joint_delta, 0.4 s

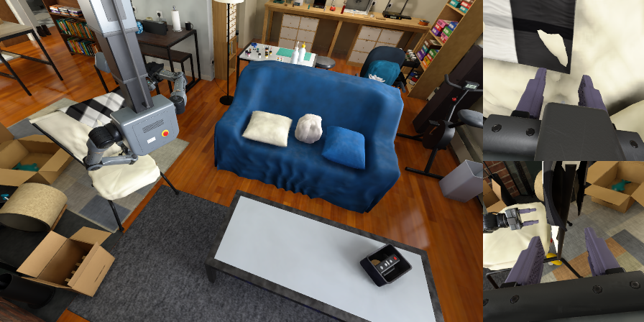R joints 95 44 -112 54 -29 72 -127, 654 -270 319, 6 90 -42, 100 -7 0, 55. L joints 34 23 -103 86 82 -37 -26, 525 94 71, 99 1 -11, -9 -50 -86, 46. Torso joints 412. Base. Camera -1101 380 1310, 43 -52 -74, -73 -69 5

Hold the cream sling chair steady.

R471485532520508454511495 L480495566462427529530500
